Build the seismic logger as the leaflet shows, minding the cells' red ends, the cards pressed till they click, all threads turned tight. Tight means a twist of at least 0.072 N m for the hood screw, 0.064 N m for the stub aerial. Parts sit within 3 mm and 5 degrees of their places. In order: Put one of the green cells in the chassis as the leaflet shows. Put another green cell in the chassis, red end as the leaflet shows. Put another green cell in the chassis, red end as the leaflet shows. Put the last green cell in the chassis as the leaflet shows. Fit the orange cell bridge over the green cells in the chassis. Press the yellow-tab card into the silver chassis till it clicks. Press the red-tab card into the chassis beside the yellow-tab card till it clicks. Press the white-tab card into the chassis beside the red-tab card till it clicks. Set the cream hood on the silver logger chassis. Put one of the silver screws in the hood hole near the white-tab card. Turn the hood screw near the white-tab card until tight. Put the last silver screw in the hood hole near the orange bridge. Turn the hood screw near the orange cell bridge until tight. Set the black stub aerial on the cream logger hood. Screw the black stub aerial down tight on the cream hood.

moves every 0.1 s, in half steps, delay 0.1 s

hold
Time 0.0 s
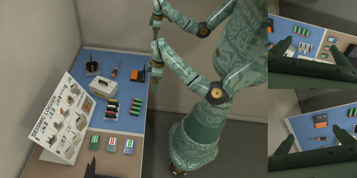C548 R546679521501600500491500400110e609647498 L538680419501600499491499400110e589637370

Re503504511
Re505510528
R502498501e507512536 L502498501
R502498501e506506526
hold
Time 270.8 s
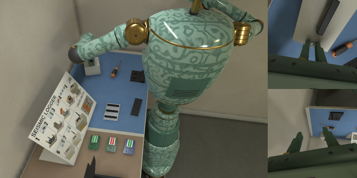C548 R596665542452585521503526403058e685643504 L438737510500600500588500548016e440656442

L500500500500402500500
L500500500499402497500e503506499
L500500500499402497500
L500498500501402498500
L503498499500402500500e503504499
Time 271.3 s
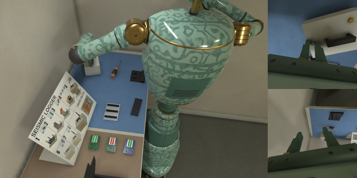C548 R596665542452585521503526403058e685643505 L438737510500600500514500599016e440657442

L501500498498402499500
L500500500499402497500
L500500500501402498500
L500498500501402498500e502506497
L500498500499402497500
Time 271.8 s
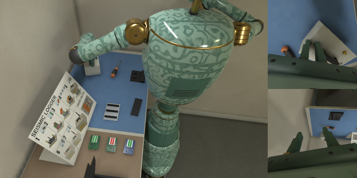C548 R596665542452585521503526403058e685643504 L438737510500600501429499570016e441658442

L501500498499410497500
L500500500500444500500
hold
L500498500500498500500
hold
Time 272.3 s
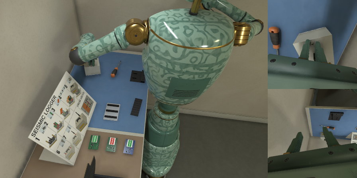C548 R596665542452585521503526403058e685643505 L438737510500600501403500525016e441658442

L499500497500500500484
L501500498
L500498500
hold
L500498500500508500500
L500498500500542500500
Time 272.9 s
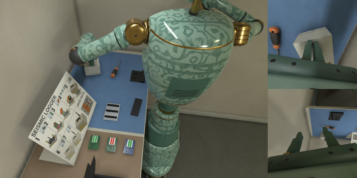C548 R596665542452585521503526403058e685643505 L438737510500600501403500524008e441658442

L500498500499576502500e502500501
L500498500501592503500
L500498500501596503500
L500498500501598503500
L501498498501596503500e498500499
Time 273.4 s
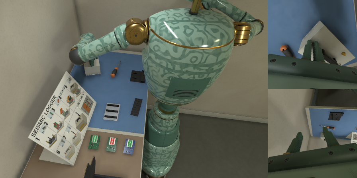C548 R596665542452585521503526403058e685643504 L438737510500600500439500580008e441658442

L501498498500596500500
L501498498500596500500
L501498498501596503500
L501498498501592503500
L500498500500556500500e503504499
